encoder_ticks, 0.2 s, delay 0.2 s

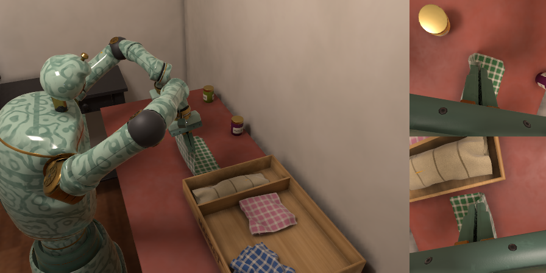R joints 148 22 -119 102 -99 103 126, 515 -144 170, 15 -26 -95, -99 -1 -16, 2. L joints 134 23 -99 101 146 -122 27, 510 114 173, 15 24 -96, 99 -1 16, 2. Torso joints 198. Base. Camera 239 -1020 906, 28 75 -60, 93 -35 -1
3730,2303,697,3213,921,3216,3482,2,3567,2306,917,3193,3707,658,2357,2,198,0,0,2048

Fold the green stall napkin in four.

3703,2325,708,3295,935,3210,3539,1,3552,2320,901,3269,3730,692,2389,0,198,0,0,2048
